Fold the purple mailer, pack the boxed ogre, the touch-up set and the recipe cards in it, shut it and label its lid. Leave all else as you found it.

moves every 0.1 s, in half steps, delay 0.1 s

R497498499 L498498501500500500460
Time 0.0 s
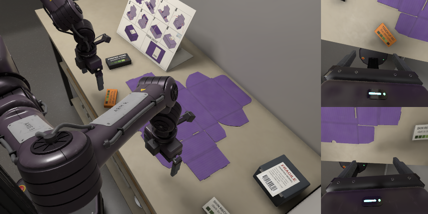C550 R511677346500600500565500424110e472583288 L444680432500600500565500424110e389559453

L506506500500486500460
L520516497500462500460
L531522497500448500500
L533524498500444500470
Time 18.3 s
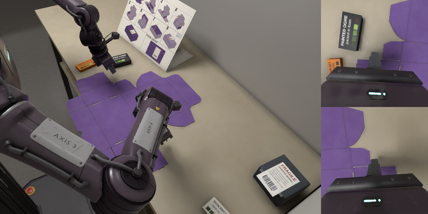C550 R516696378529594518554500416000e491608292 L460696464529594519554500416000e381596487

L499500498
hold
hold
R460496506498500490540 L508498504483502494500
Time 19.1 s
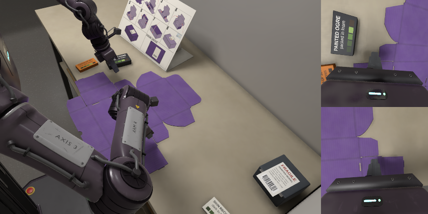C550 R497695381542589518554491417009e489613295 L464696466538592491550471418000e373595488

R409496515504500482540e492536535 L525494510458506484500
R411496512506500483540 L525494510460506483500
R407498513509498484540 L522494509460504483500e514512497
R407498513512498487538 L520492508458504484500
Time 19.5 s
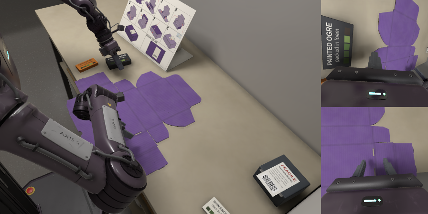C550 R477694384553582522554488416066e486621303 L469695469547579461542441431000e373597487

R409500513515498488500 L520492508458506484500
R411508514517498489500 L522494507460506483500
R414518515518498491500 L522494507462506484500
R428534512518500496500 L513494501475504490500
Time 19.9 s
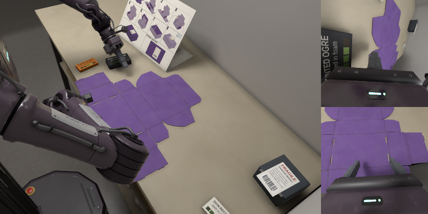C550 R457696388559574533554494416090e487622321 L474694471553557438531418451000e380604485

R445548508515500501500 L503496497
R474542503509500501500
R493528498
R501522497
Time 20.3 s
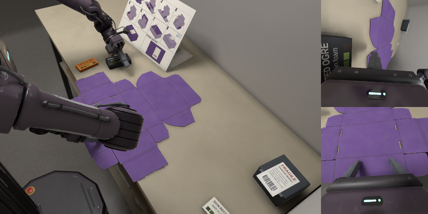C550 R450705390560570538553500415090e485622335 L475693471554554435529416454000e382605484

R501522497500498500500
hold
R499504498
hold
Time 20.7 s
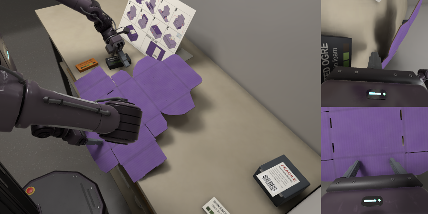C550 R451708390560570538554500416090e484621337 L475694471554554435529416454000e382605484

hold
hold
hold
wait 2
L512502468496504501500
